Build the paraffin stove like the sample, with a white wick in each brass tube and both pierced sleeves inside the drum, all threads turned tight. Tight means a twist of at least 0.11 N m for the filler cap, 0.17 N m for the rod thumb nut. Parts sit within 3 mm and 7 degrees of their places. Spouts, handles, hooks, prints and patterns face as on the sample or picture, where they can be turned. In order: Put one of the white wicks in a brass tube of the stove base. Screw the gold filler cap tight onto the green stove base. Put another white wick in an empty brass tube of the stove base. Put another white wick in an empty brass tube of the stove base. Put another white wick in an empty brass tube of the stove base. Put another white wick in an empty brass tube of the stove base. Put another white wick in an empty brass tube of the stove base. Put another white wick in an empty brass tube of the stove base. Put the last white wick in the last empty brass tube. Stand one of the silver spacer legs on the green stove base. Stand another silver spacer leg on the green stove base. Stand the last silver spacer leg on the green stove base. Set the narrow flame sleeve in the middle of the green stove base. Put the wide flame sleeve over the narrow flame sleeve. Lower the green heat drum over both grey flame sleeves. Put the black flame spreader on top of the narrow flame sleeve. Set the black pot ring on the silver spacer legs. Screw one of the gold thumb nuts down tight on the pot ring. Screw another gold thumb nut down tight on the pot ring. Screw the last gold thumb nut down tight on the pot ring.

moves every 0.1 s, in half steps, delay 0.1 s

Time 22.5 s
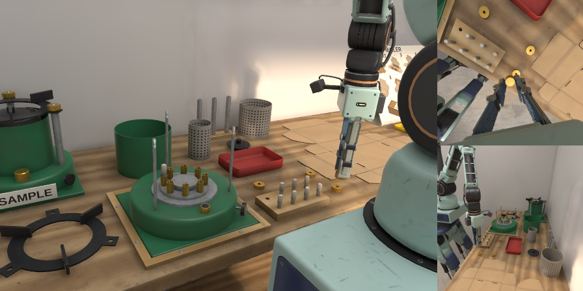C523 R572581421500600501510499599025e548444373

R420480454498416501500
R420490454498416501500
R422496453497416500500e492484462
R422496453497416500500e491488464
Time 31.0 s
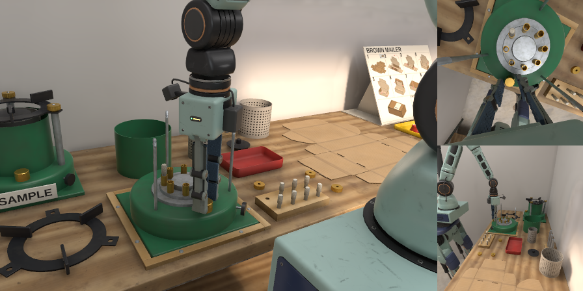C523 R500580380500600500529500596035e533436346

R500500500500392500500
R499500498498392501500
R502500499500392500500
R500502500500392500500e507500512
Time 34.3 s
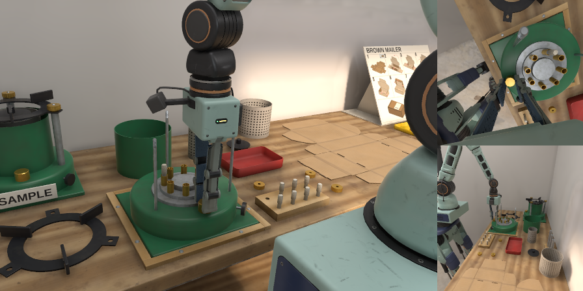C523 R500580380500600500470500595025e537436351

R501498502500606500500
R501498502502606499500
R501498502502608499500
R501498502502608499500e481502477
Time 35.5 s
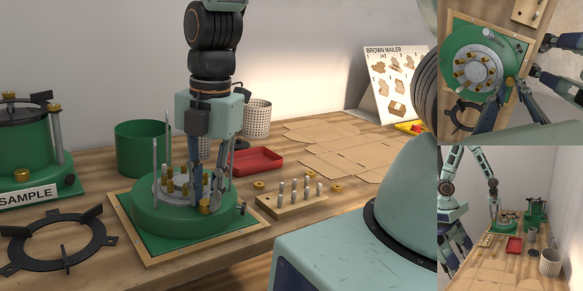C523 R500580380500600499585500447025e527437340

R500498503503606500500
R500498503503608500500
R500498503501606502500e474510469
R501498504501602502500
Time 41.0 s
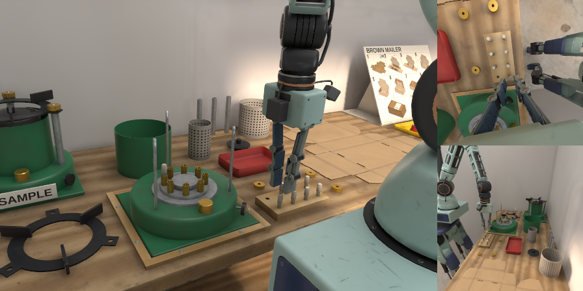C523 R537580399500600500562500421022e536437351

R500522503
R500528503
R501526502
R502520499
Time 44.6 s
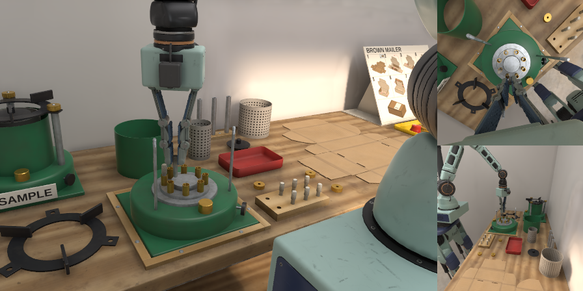C523 R485565391501600500600499498009e526437338

hold
hold
hold
hold
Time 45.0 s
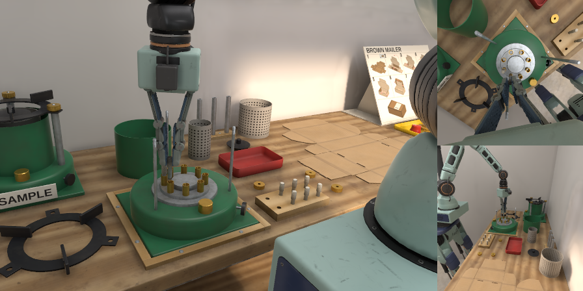C523 R483566391499600501600501501009e525438339

hold
R502504499497500500500
R502510499494500499500
R502516499
R502518499
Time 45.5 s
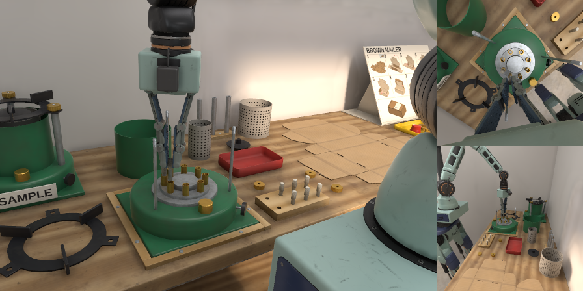C523 R483567391499600498600501501009e524438340

R500520500
R500522500
R501524502
R501520502
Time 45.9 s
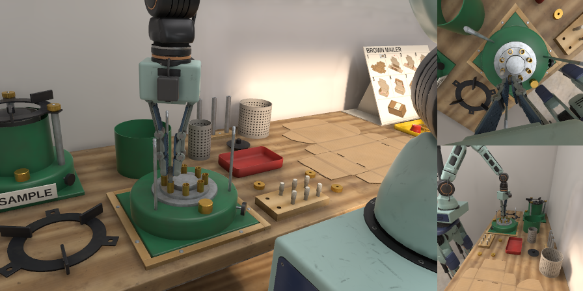C523 R483571391499600498600501501009e522440341

R501514502
R500508500500500500510
R500506500502500499508
hold
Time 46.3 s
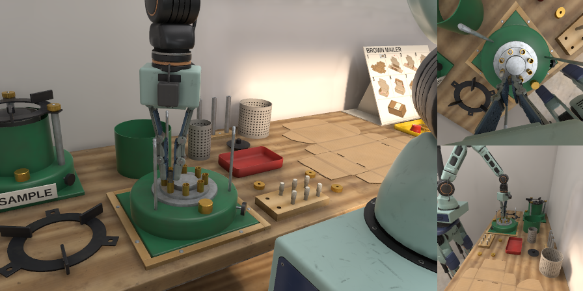C523 R483573391499600498600501501014e521441342

R500500500500500500500
hold
hold
hold
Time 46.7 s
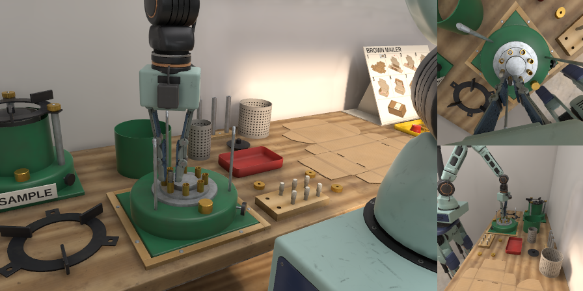C523 R483574391499600498600501501017e520441342

R500482500
R502462499
R506444498
R513440494500500500505
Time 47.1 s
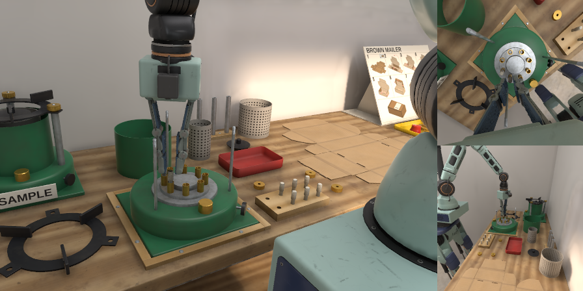C523 R484568391499600498600501501017e523439341

R541464490500496500500
R571496483502492499500
R592516483502490499500
R602522491503488500500
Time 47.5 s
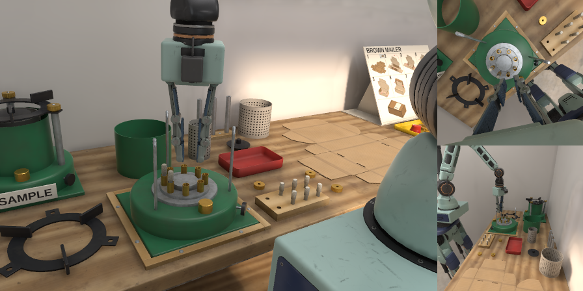C523 R495562388499600500600501505022e534434337

R606526506504488499500
R602526519504488499500
R597526536504486499500
R592526551504486499500
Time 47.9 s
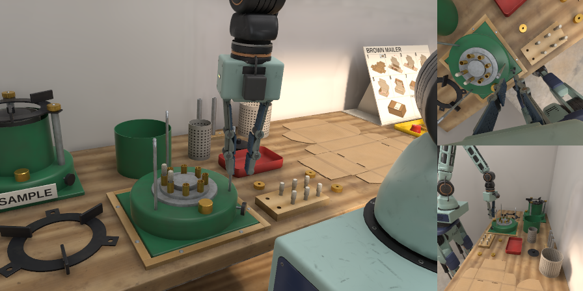C523 R517568391499600503599501515022e544431337

R584526563504488499500
R574526571506488498500
R559532571505490496500
R545540564503492497500e472528570
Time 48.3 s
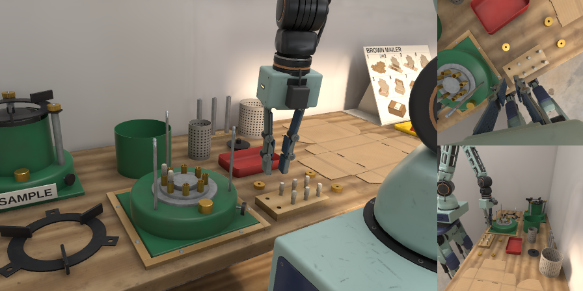C523 R535574404498600506597501524022e544433346

R526552541
R510556512502498499500
R503544500
R500528500502500499478
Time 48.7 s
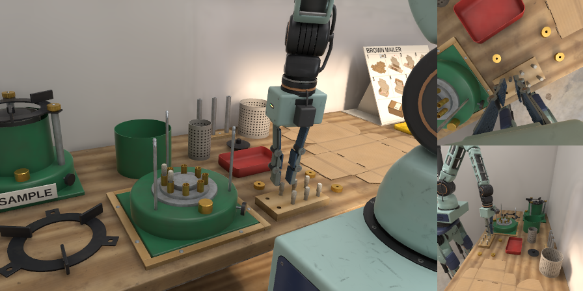C523 R540585411498600506596500526022e539439361

R500514500
hold
hold
hold
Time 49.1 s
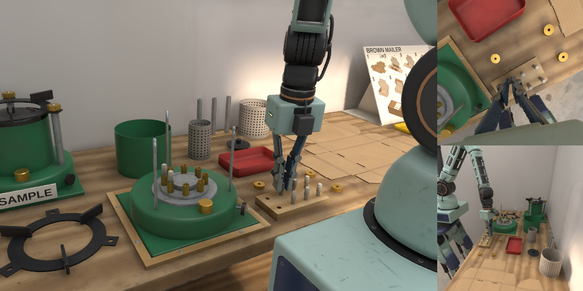C523 R540588411499600506596499526010e538441364

R500484500
R497466500
R492442499501500502500
R480430498
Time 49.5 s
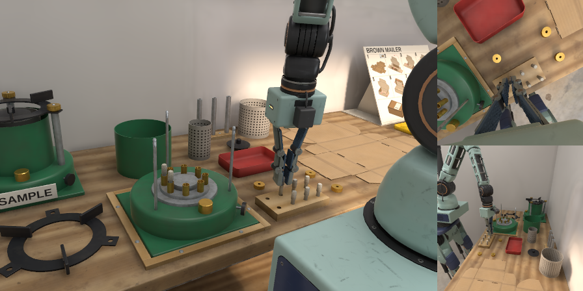C523 R539583411499600507596500526009e539439361

R454440494
R424460490
R406470490
R402472488
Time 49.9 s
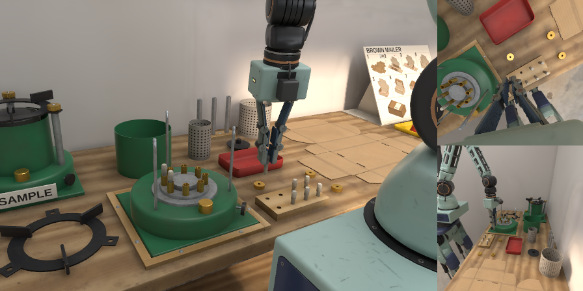C523 R527571410499600507597499526009e540435349

R403474487498498501500
R403476487
R402480488498500501500
R400486489
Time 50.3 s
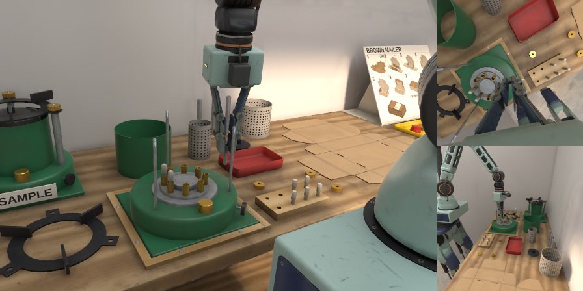C523 R506565407499600506596499527009e534435344

R402500488
R407510488e445524496
R430514491e453522497
R456510495e474514500
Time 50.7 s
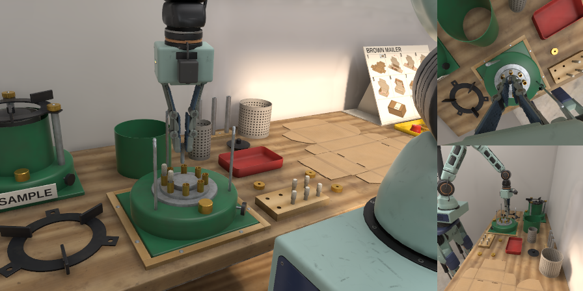C523 R485565404500600506596499527009e524439343

R480504498
R494502499500500500500
hold
R501500502
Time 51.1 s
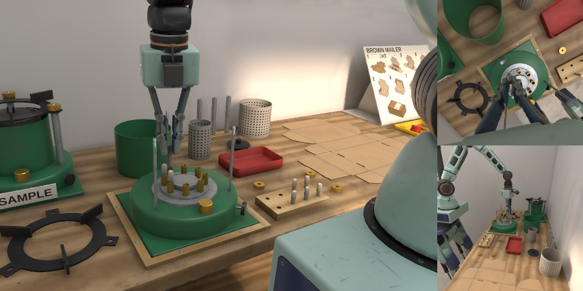C523 R481567404499600506596499527009e520441343

hold
hold
hold
R501498502
hold
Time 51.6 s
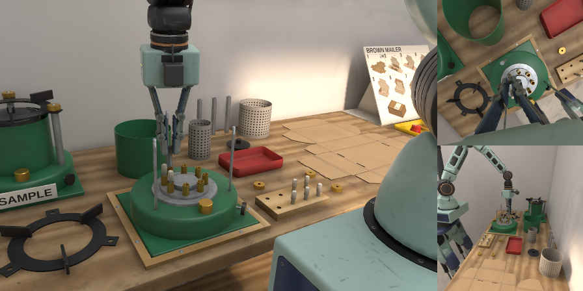C523 R482567404499600506596499527009e520441343

hold
hold
R500510500
R500520500500500503500
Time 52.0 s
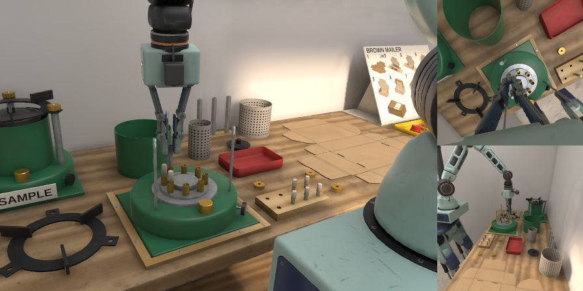C523 R482566404499600506596499527009e520441343

R499524498
R502524499
R502524499
R500522500
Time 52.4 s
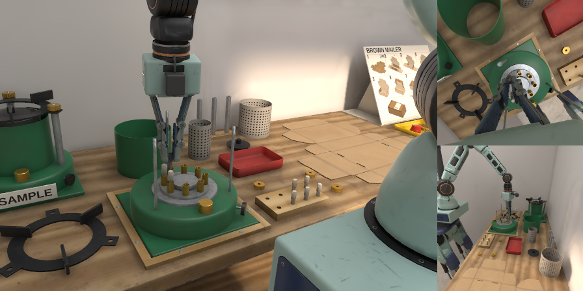C523 R482571404498600506596501527009e519442344

R500516500
R500510500499500498510
R500506500499500498508
hold
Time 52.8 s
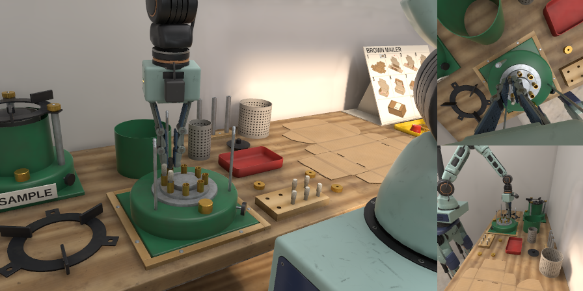C523 R482574404499600505596500526016e517444346

hold
hold
hold
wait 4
R499482498
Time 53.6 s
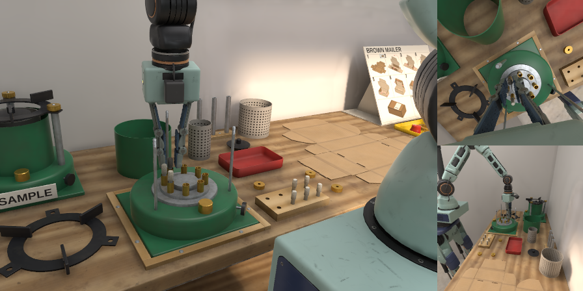C523 R482574404499600505596500526017e517444346

R499462498
R503444500
R514440504500500500505
R539462512500498500500
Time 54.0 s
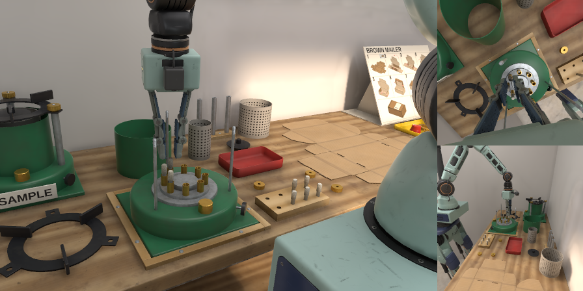C523 R482566404499600505596500527017e521441343

R565494519497496500500
R584514524496494498500
R596524522496494498500
R602528514499494498500
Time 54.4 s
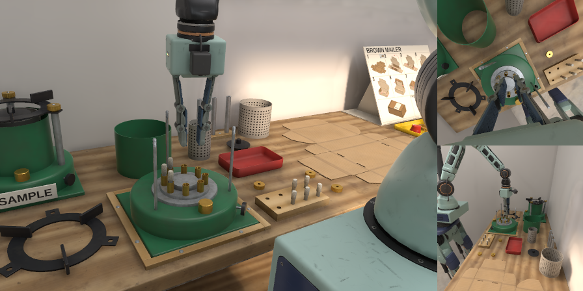C523 R494563408499600504596500529022e528438344

R604526507499494498500
R605526499497494497500
R604528494497494497500
R602528485497494497500
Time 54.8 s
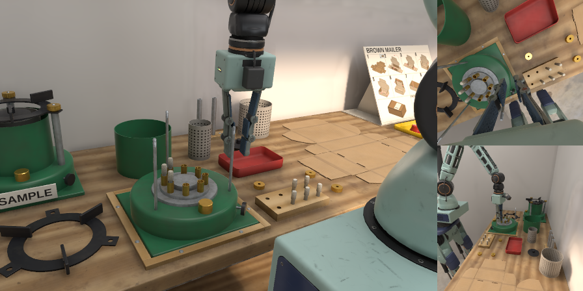C523 R517569410499600502594500534022e536436349

R599528478497494497500
R589534476499494498500
R572540477499496498500e508508525
R543550486
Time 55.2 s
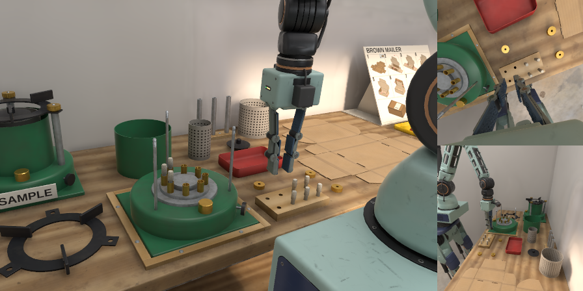C523 R539575406499600501592500538022e542435352

R516556494
R504546499
R502528499499500498478
R500512500
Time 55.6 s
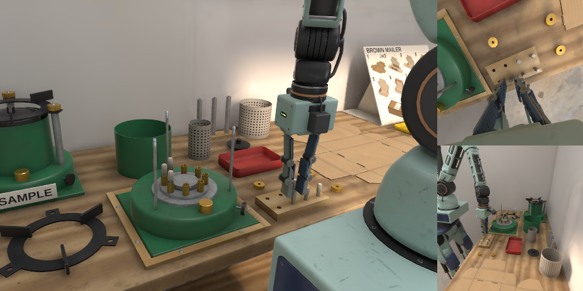C523 R544587404500600500592500539022e540439361

hold
R500502500
hold
hold
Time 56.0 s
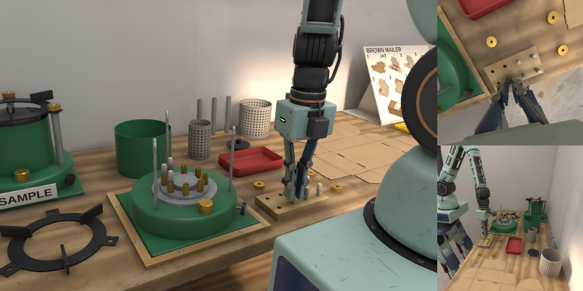C523 R544588404500600500592500539010e540440363

hold
hold
R500484500
R497464500
R490444503500498500500
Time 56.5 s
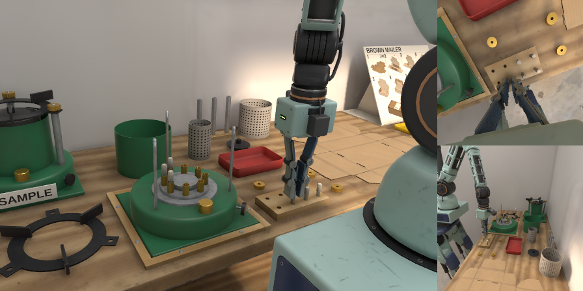C523 R544586404500600500592500539009e540440362

R475434510
R447444521498494501500
R419462528498490501500
R403472524498488501500
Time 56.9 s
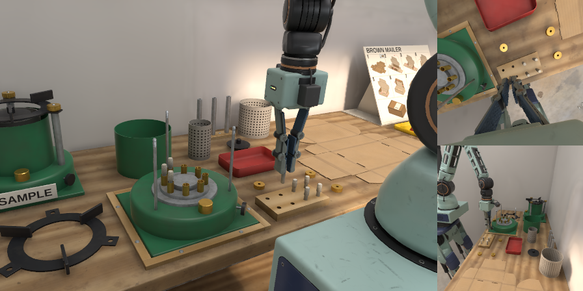C523 R536573407500600500591500542009e542435352

R398474512498488501500
R400474495500486503500
R401474478500486503500
R406476461500486503500
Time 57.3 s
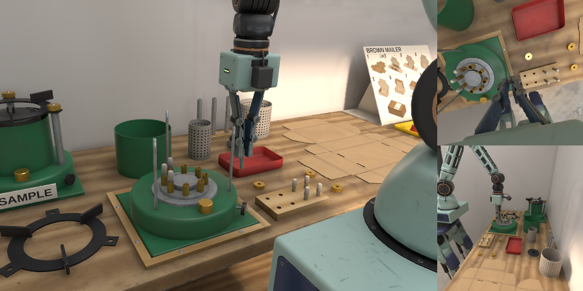C523 R514567408500600499586501551009e536436349

R414482449500486503500
R425496438498488501500
R434508433498490501500e482500476
R454512445498492501500e483502480
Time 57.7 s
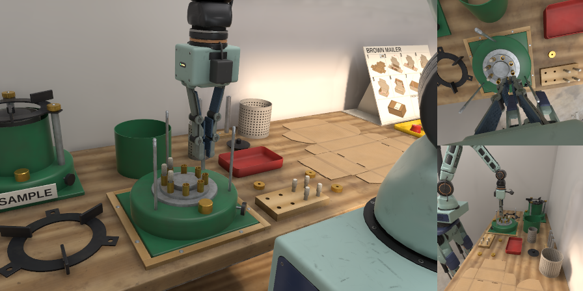C523 R496565396499600499581501559009e534435344

R471510462498494501500
R488506482
hold
R500500500498500501500
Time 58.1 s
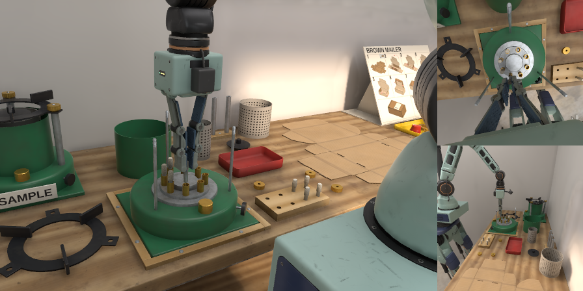C523 R491567388499600498579502562009e531436340

hold
hold
R501504502
R503508503
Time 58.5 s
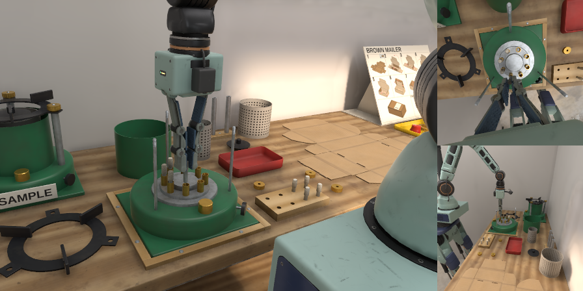C523 R491567388498600497579503562009e531436341

R501514502
R500518500
R500520500
R501522502
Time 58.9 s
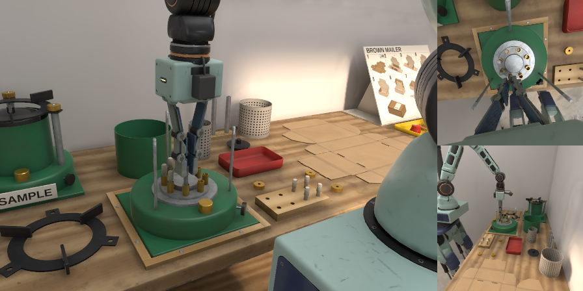C523 R491570389499600497579503562009e529436342

R501522502
R500520500
R500514500
R500508500502500499510
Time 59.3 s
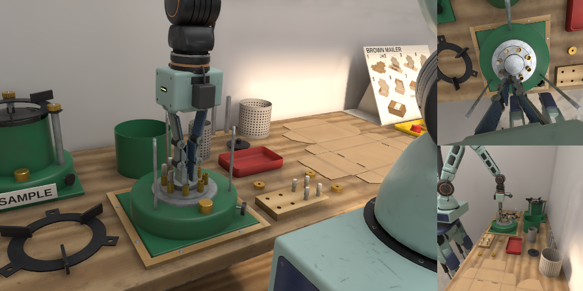C523 R491573389498600497579503562009e527438343

R501506502500500500508
hold
R500500500
hold
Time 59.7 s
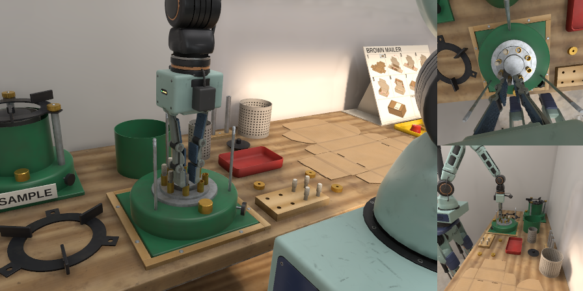C523 R491574389498600497579503562018e527438344

hold
hold
R500484500
R500466500
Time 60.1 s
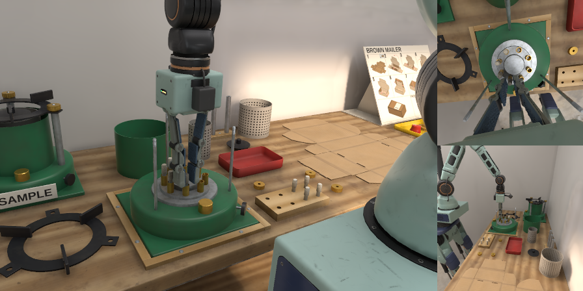C523 R491574389498600497579503562018e527438344

R501446502
R504438507
R515456527
R528484550503500500505
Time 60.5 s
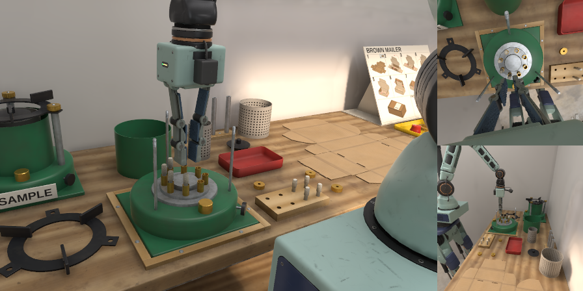C523 R491562390498600498579503562018e533435340

R543508568
R558518576503500500500
R568522573503500500500
R575522565504500502500
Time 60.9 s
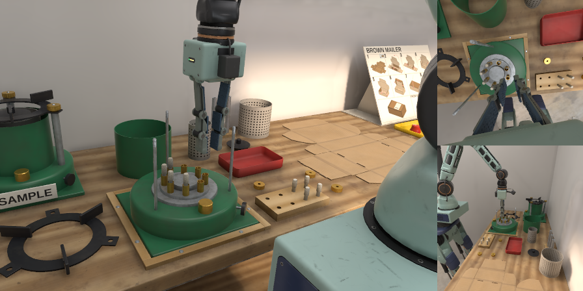C523 R502564405498600499579502562023e534436345

R583524553506502501500
R588524541506500501500
R592522530506500501500e518502522
R596522519
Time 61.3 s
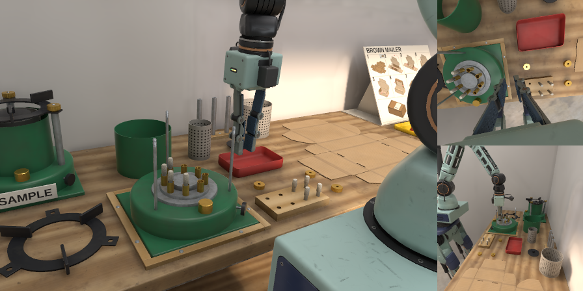C523 R521569416496600502579501562023e537437353

R597522508504500499500
R597524498
R582532492503500500500
R560544491
